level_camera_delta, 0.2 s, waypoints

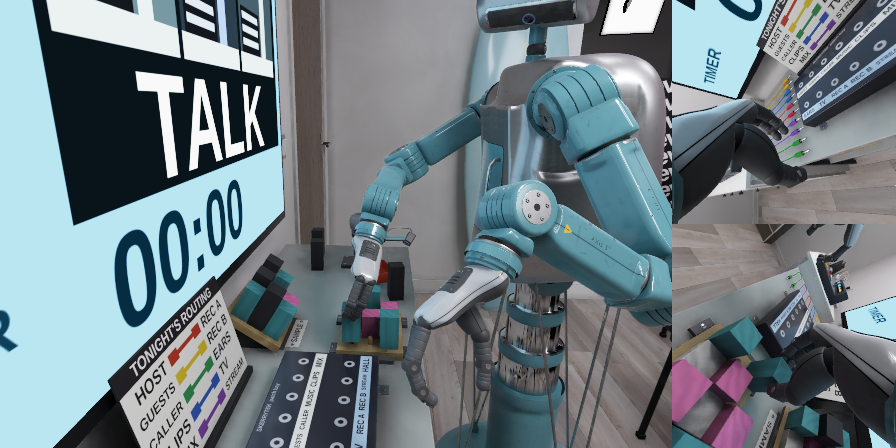R 28 388 770, -34 94 3, -10 -1 -100, 31, tips 13 23 124, 21 69 125, 4 70 125. L 134 317 432, 10 94 -33, 96 0 28, 58, tips 15 -10 124, 21 -83 125, 4 -84 125. Base. Camera 482, 0 27 96, 100 1 0

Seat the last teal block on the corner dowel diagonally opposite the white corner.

R499500501500500499502t500499500i500502500m500502500 L500500500t500500500i500500500
